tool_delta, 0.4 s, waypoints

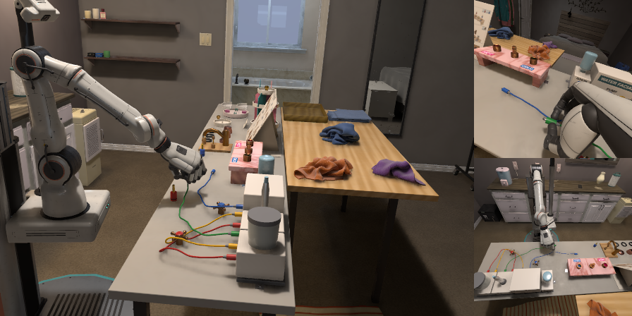R -159 623 1463, 3 93 36, 100 -1 -7, 0, tips 24 50 154, 26 79 157, 9 62 94, -14 58 84, -30 58 75. Base. Camera 672, 1 34 94, 100 -4 0

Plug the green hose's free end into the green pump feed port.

R489522485491500524500t503516493i503484491m500502495r500502496l500501498 B500500500
